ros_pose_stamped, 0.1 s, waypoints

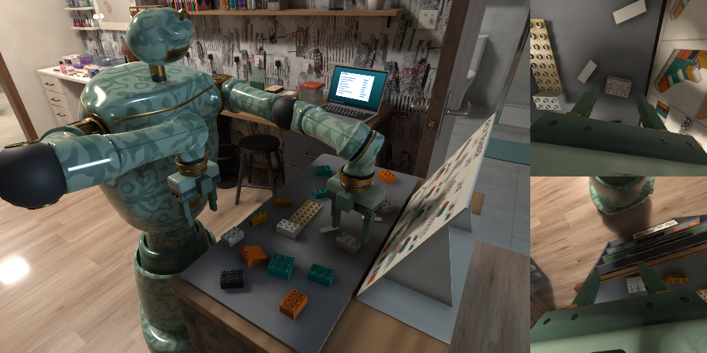R 347 -121 76, -1 0 -100, 11 99 0, 66. L 666 31 63, 0 0 -100, 98 -18 0, 66. Base. Camera 856 -522 544, -52 68 -51, 81 59 -5
right_pose: {position: {x: 0.3468, y: -0.1213, z: 0.0763}, orientation: {x: -0.055, y: -0.998, z: 0.001, w: 0.004}}
right_gripper: {position: 0.0656}
left_pose: {position: {x: 0.6657, y: 0.0314, z: 0.0631}, orientation: {x: -0.767, y: -0.641, z: -0.002, w: 0.002}}
left_gripper: {position: 0.0658}
base: {forward: 0.0000, left: 0.0000, turn_left: 0.000}

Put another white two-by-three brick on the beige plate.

right_pose: {position: {x: 0.3466, y: -0.1213, z: 0.0765}, orientation: {x: -0.055, y: -0.998, z: 0.001, w: 0.004}}
left_pose: {position: {x: 0.6639, y: 0.0319, z: 0.0289}, orientation: {x: -0.767, y: -0.641, z: -0.004, w: 0.001}}
base: {forward: -0.0004, left: -0.0001, turn_left: 0.000}
